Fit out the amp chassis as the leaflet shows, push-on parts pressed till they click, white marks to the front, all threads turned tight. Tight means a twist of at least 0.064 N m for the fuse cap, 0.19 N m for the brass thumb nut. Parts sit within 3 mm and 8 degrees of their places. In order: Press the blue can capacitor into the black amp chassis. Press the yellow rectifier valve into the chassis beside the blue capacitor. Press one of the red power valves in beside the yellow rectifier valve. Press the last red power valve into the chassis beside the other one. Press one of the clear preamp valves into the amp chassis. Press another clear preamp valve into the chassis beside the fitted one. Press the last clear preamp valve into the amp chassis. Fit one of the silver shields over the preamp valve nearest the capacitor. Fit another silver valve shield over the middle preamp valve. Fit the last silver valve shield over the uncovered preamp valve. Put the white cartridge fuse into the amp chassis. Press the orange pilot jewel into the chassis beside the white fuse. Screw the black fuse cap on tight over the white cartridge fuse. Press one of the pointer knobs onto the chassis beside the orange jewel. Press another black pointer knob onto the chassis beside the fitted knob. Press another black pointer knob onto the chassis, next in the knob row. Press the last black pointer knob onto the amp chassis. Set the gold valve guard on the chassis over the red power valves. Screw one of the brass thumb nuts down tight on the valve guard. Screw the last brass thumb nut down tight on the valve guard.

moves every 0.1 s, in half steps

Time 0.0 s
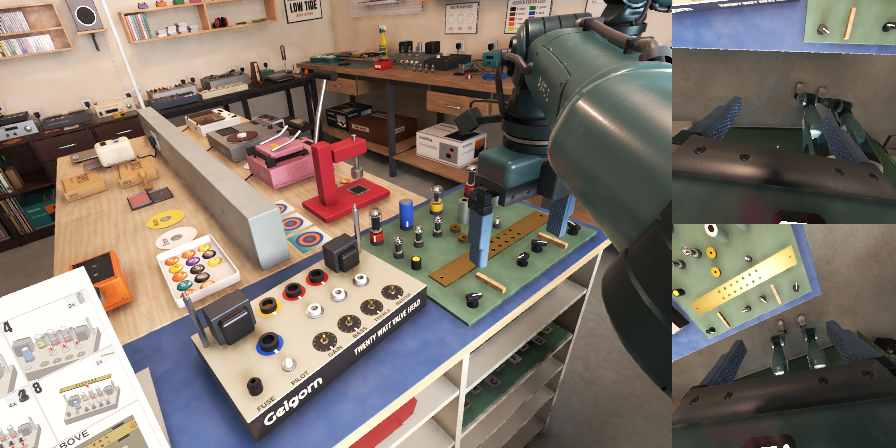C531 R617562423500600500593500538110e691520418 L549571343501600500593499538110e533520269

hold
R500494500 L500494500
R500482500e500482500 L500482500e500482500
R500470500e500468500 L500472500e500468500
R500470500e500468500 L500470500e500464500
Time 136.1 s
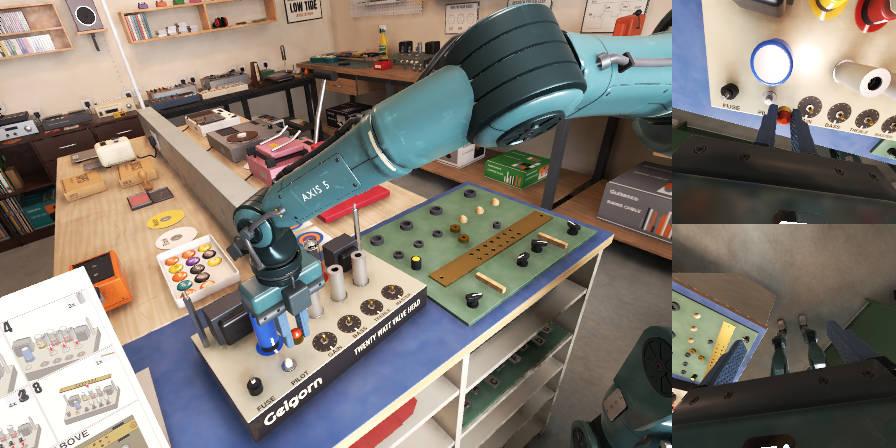C531 R681556455500600500598500478110e739514409 L471610348501600500578499563019e532516326

L464526472
L483518490
hold
L500500500500498500500
hold
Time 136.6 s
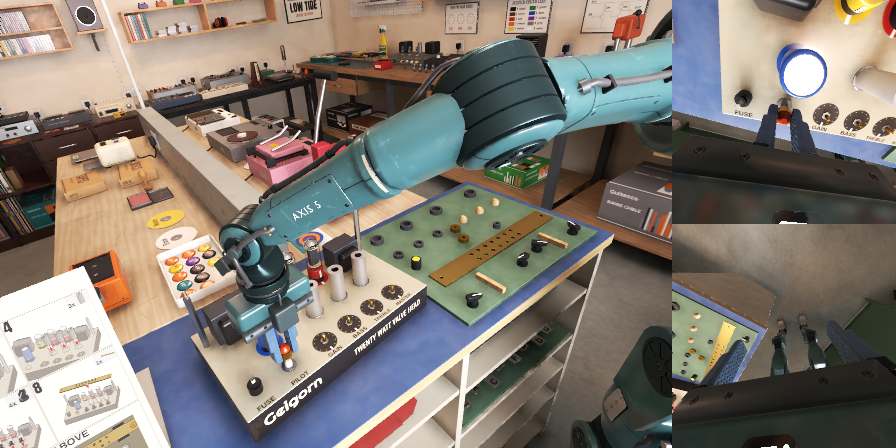C531 R681556455500600500598500478110e739514409 L468613346501600499577500563019e530522327

hold
hold
L500504500
L500508500
L501512502
L501512502
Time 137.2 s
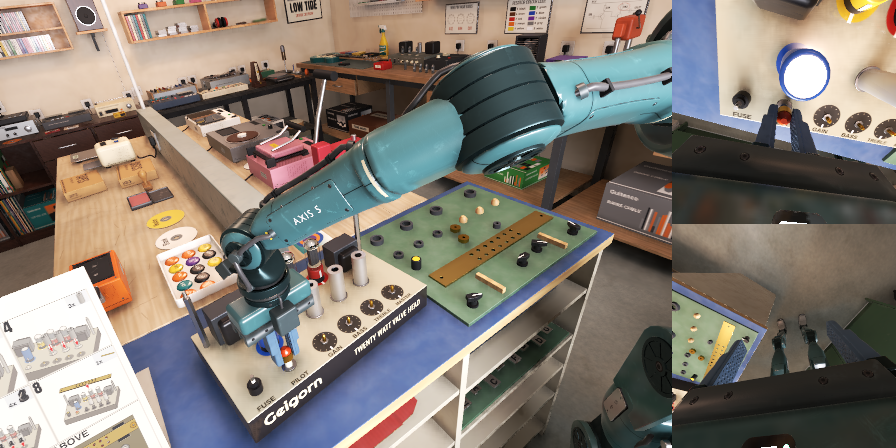C531 R681556455500600500598500478110e739514409 L468615346501600499577500564019e530523327

L500512500
L500510500
L500512500
L500512500
L500512500
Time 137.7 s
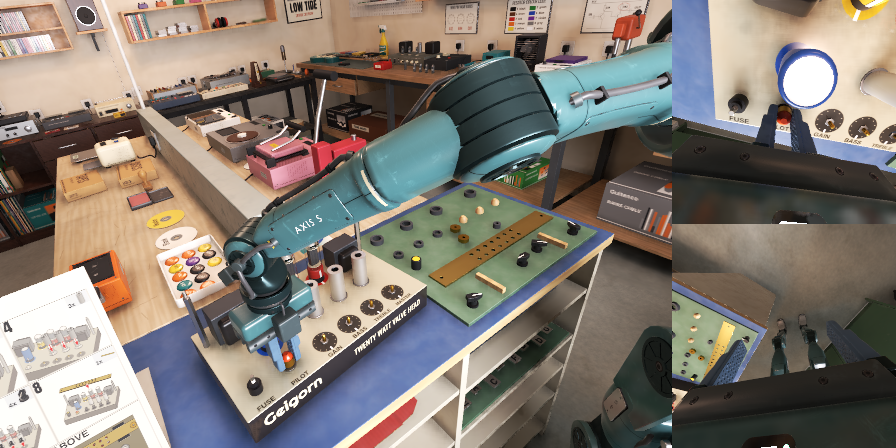C531 R681556455500600500598500479110e739514409 L468618346501600499577500564019e530525328

L500512500
L500512500
L500514500
L500520500
L500524500
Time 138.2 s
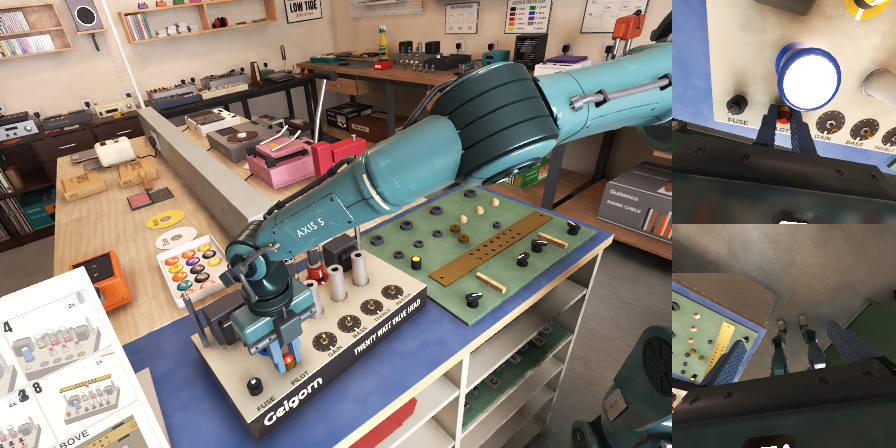C531 R681556455500600500598500478110e739514409 L468619346500600500577500564019e530526328

L498502501
hold
hold
hold
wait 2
L500500500
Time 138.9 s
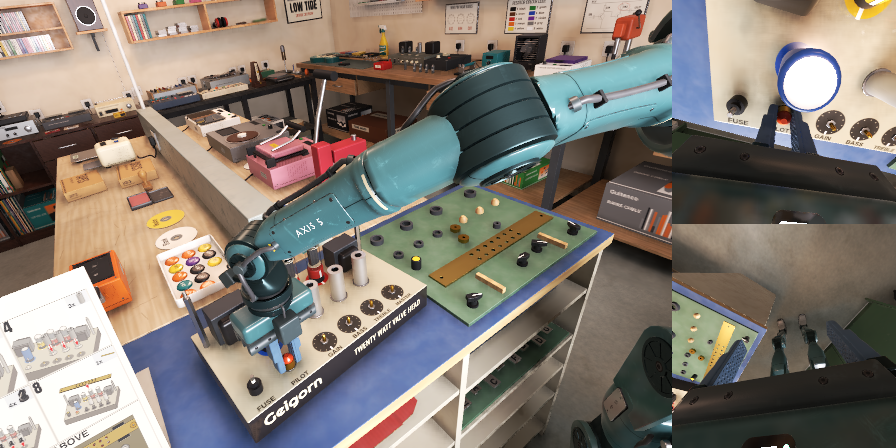C531 R681556455500600500598500479110e739514409 L468619346501600499577500564019e530526328

L500496500
hold
hold
hold
L500500500500500500510
L500502500
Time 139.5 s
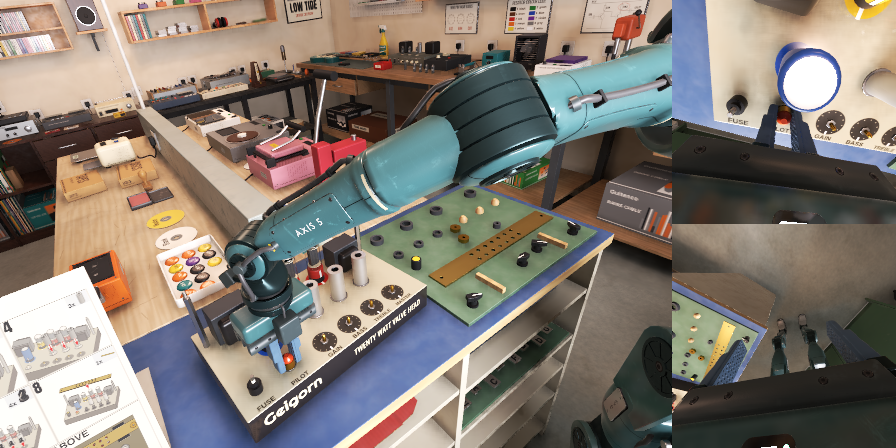C531 R681556455500600500598500478110e739514409 L468619346500600499577500564021e530526328

hold
hold
hold
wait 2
L500478500
L501454502
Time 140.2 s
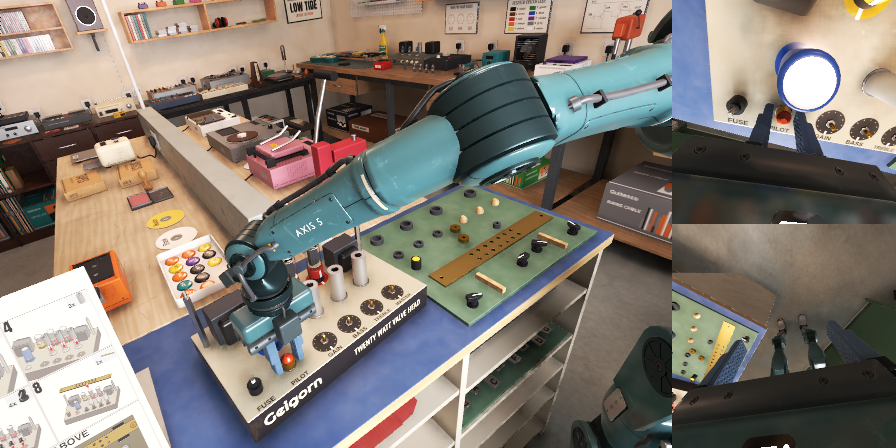C531 R681556455500600500598500478110e739514409 L468618346501600499577500564029e530525327

L507426506501496502500
L519414518501490502507
L542430539500480500500
L566462559502468499500
L580488571502460499500e513436514
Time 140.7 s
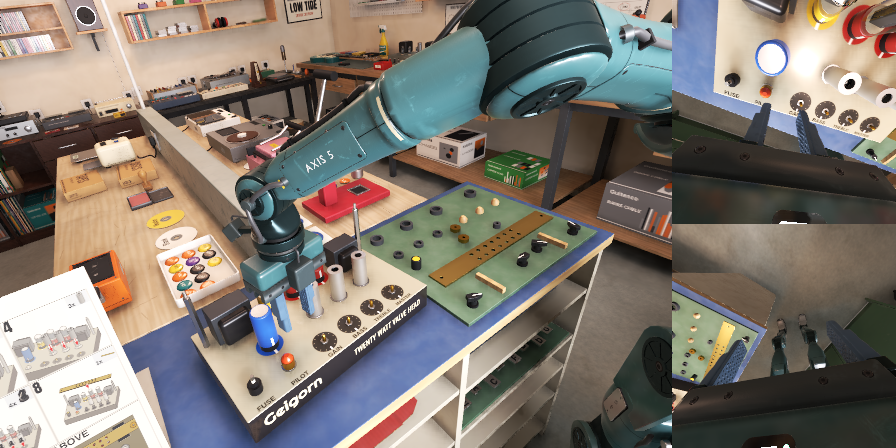C531 R681556455500600500598500478110e739514409 L476601354500600500567500574036e535509324

L582504572502454499500e507442527
L583516574502448499500e500452537
L581520574502446499500e496460543
L579522575502444499500e493466555
L579526573500442500500
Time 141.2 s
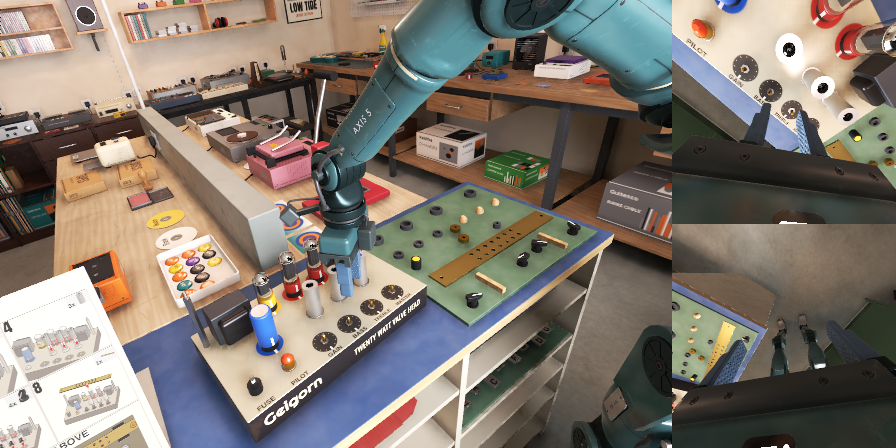C531 R681556455500600500598500478110e739514409 L498605372500600500527500596036e535495335

L577528576500440500500
L576528577502440499500
L571528576502444499500
L570530579502446499500
L567532582502450499500
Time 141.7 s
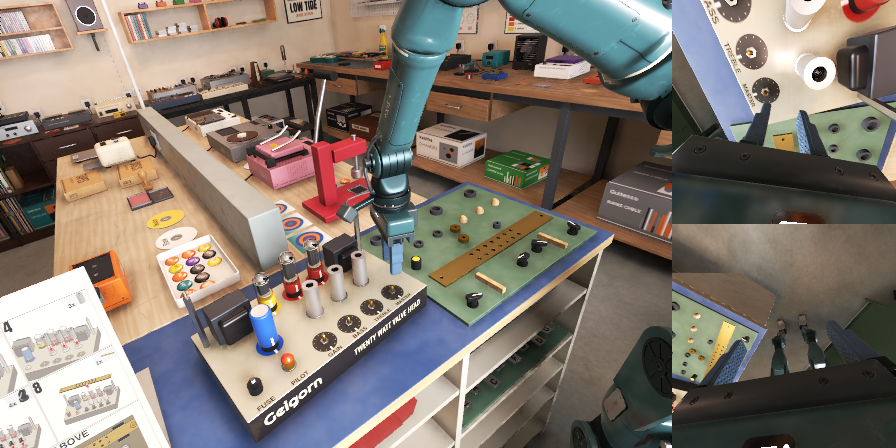C531 R681556455500600500598500478110e739514409 L517612392499600500476500597036e532491358

L563534584502454499500
L556536583500460500500e487534573
L549538579500466500500
L530534561503478501500
L516530539503490501500
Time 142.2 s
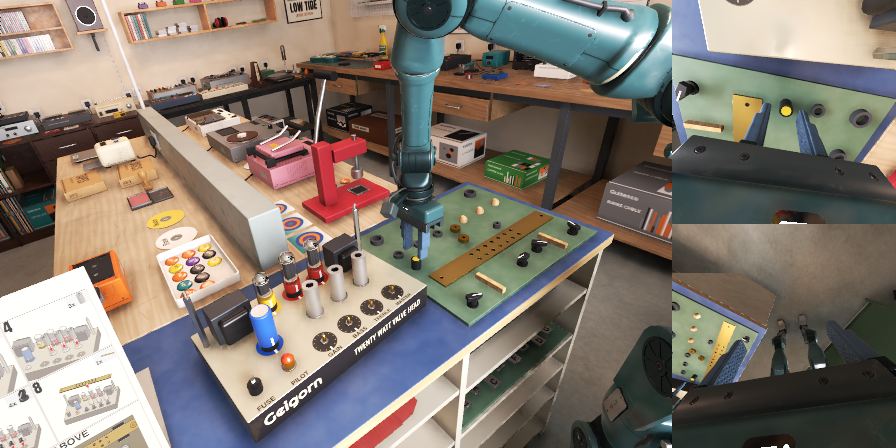C531 R681556455500600500598500479110e739514409 L531622412500600499446500584036e529500376

L505516517
hold
L500500500
hold
hold
L498510496498500496500
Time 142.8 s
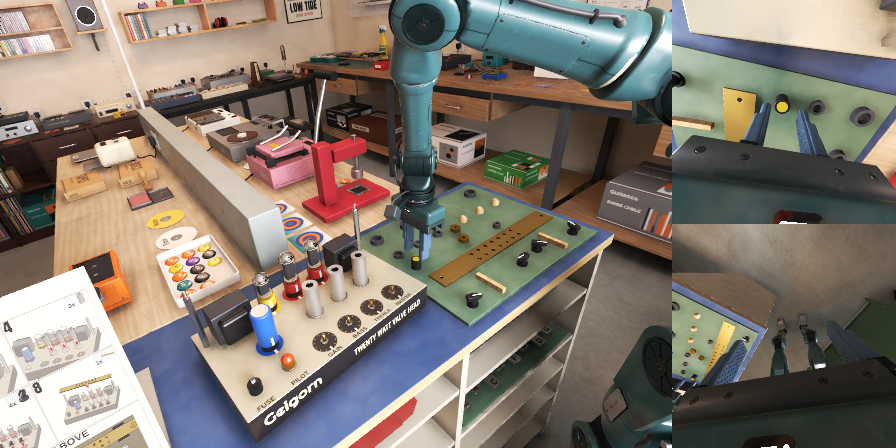C531 R681556455500600500598500478110e739514409 L532624414499600500445500584036e528503378

L500522494
L500528494
L498528496499500498500
L500524500
L500520500
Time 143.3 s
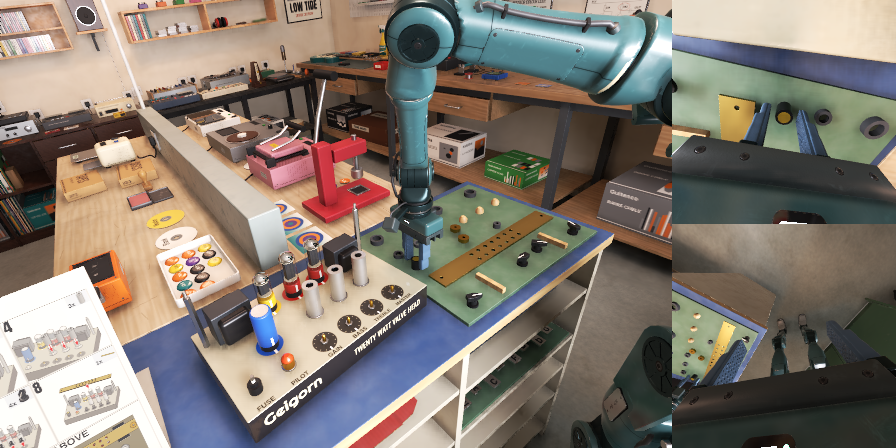C531 R681556455500600500598500478110e739514409 L531630413502600499445502584036e526508379

L500512500
hold
hold
L500500500500500500475
hold
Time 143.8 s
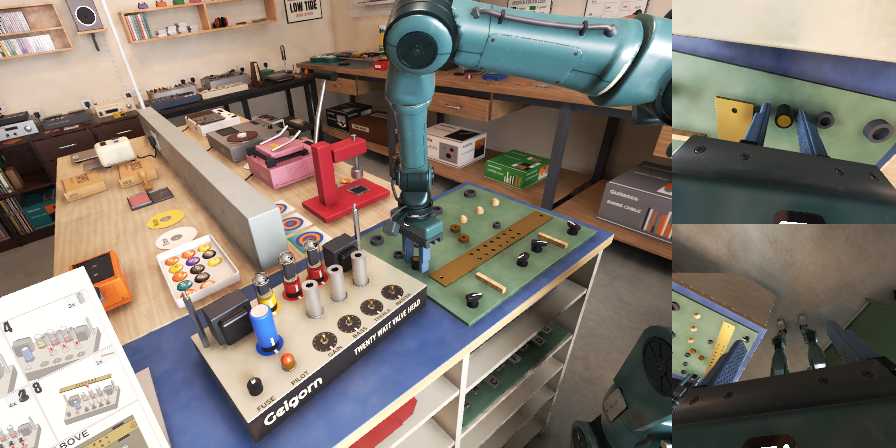C531 R681556455500600500598500478110e739514409 L531632413502600499445502584033e526510379

hold
hold
hold
hold
L500478500500498500500
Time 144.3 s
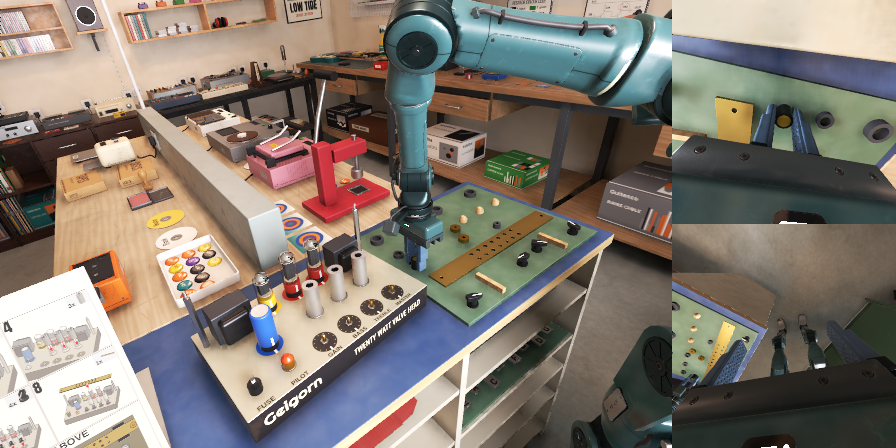C531 R681556455500600500598500478110e739514409 L531632413502600499445502584022e526510379

L500452500500494500500
L498418496500486500500
L498398494500478500500
L494388490500470500500
L489388483500462500500
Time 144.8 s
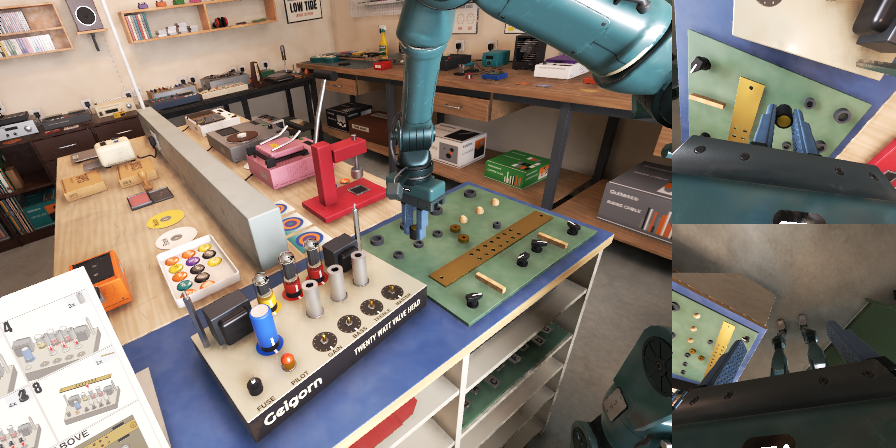C531 R681556455500600500598500478110e739514409 L530608412501600500430501572022e532492371

L481390475500456500500
L473392468500452500500
L466404456499448498500
L454416443499444498500
L444438428500442500500
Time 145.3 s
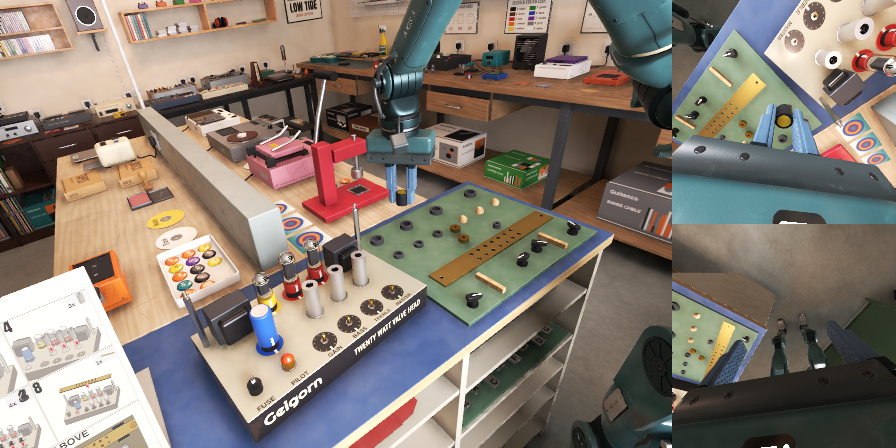C531 R681556455500600500598500478110e739514409 L521582401501600500405501533022e544476353

L437456422500444500500
L445476430500452500500e512504447
L455492445500464500500e493528438
L461500454498468501500e482554421
L464502455498470501500e476582402
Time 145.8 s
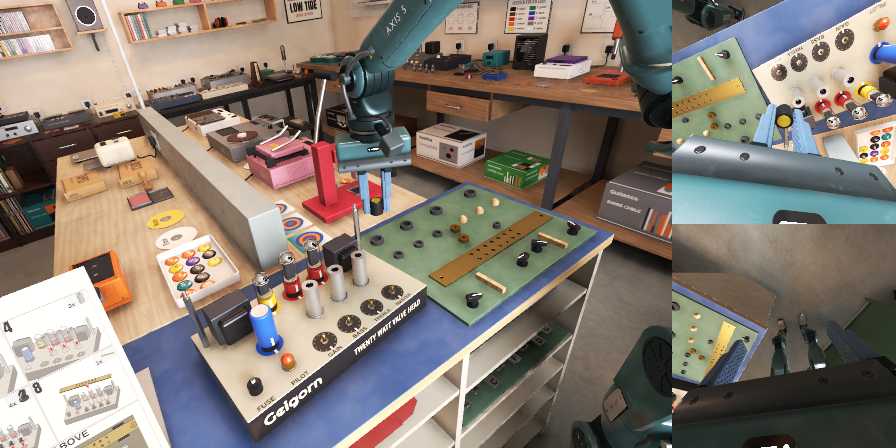C531 R681556455500600500598500478110e739514409 L508578385501600501400501495022e546480336

L471506462498474501500e478588412
L477508471498480501500e485582433
L482508477498484501500e485594439
L482506477500484500500e487618438
L481506475500484500500e488646444
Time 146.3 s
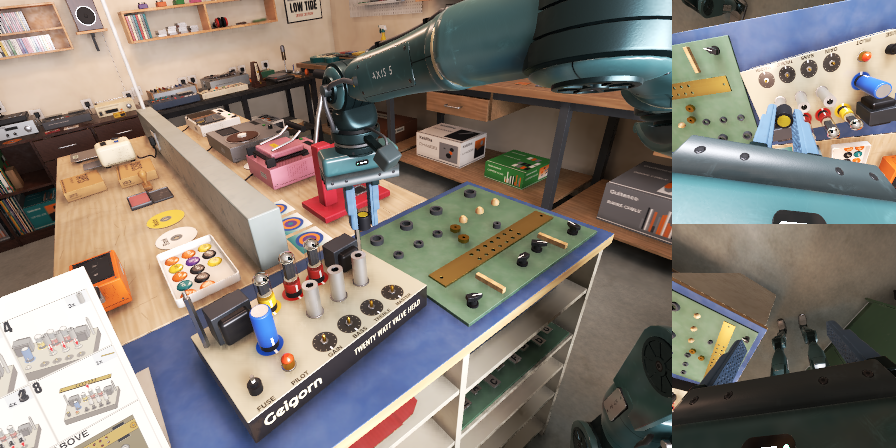C531 R681556455500600500598500478110e739514409 L503579378501600501403501478022e542506316

L481508475500484500500e490662465
Re500498500 L483508479500484500500e494656485
L482510477498484501500e499646507
L476514469497480499500e504648524
L469518463499474498500e507636538
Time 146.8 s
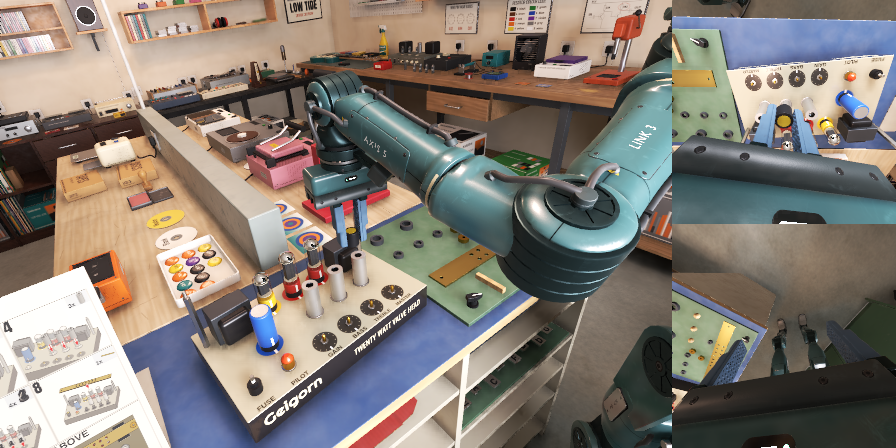C531 R681556455500600500598500478110e739514409 L497582371500600501408501462022e541546313

L466520460499470498500e507598538
L461518460497468499500e504550524
L447524446498460501500e503530516
L434534430499452503500e504528516
L428544422498450501500e501518513
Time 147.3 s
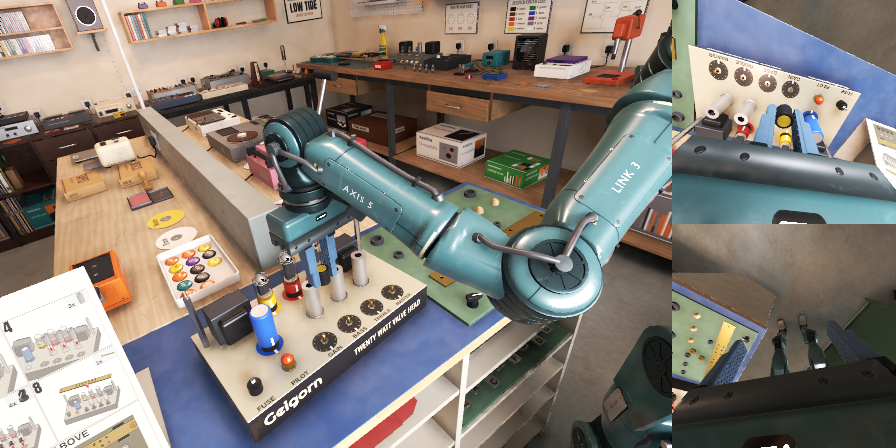C531 R681556455500600500598500478110e739514409 L483589357501600500428501431022e542562320

L423546424498450501500
L419544430499454503500
L416544433499458503500
L417548442499464503500
L423552452499470503500
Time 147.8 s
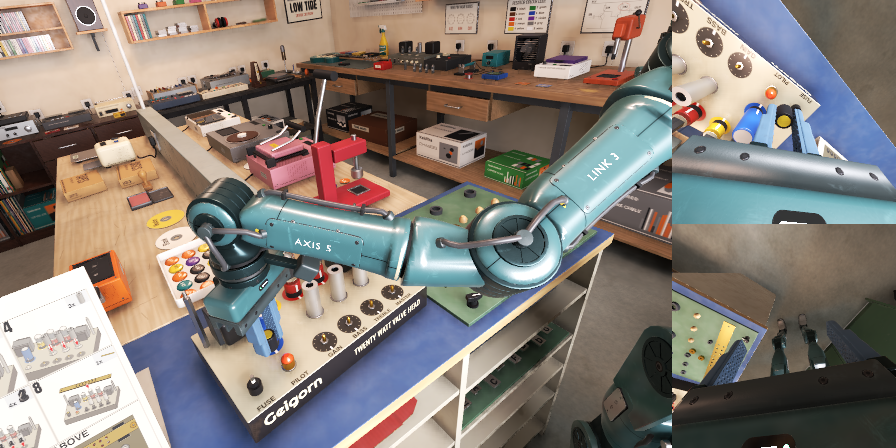C531 R681556455500600500598500478110e739514409 L462601340502600501459501409022e536558327

L446552469500482504500
L470544485
L485526495
hold
L497500499498500501500
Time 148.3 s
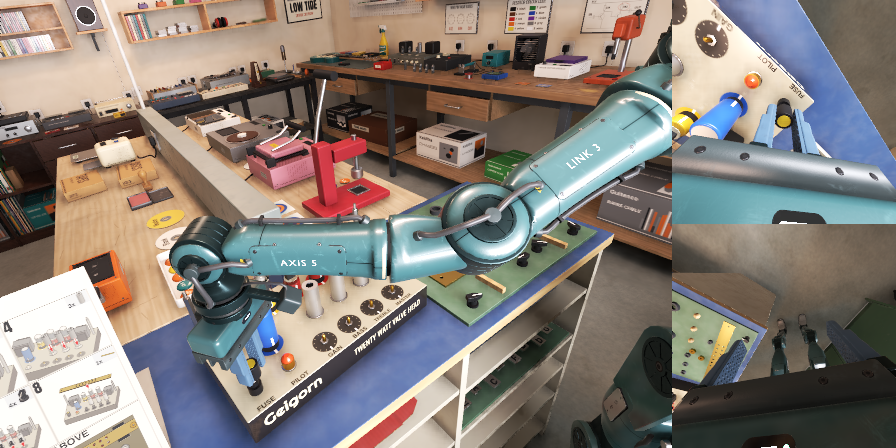C531 R681556455500600500598500478110e739514409 L456609336500600500464500407022e532556333

hold
hold
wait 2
L495510504501502502500
L492518506
L493518505501502502500
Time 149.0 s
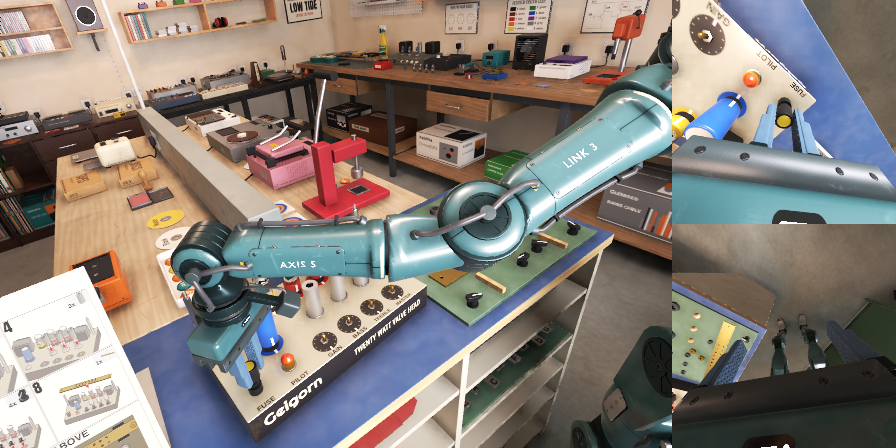C531 R681556455500600500598500478110e739514409 L455611337499600500463500407022e531556335

L496514502
L499510498
L500508500
L500508500
hold
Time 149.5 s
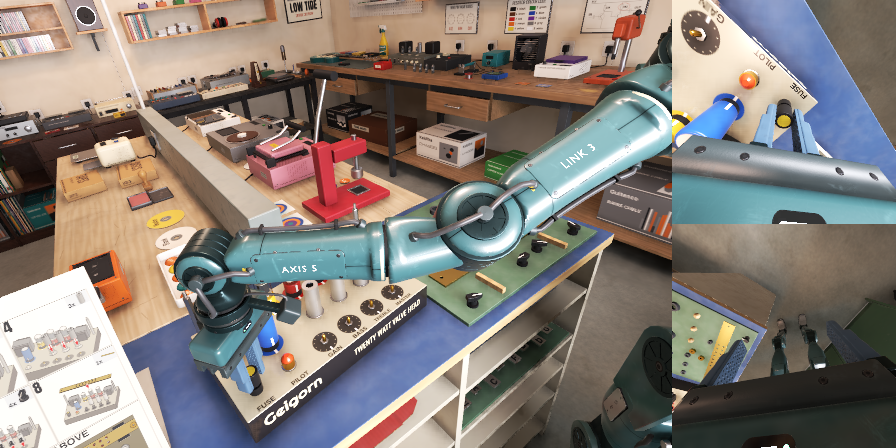C531 R681556455500600500598500479110e739514409 L455613337499600500463499407022e531556335

hold
hold
hold
L501504502502524499500
L499504503502552499500
L498504501500580500500
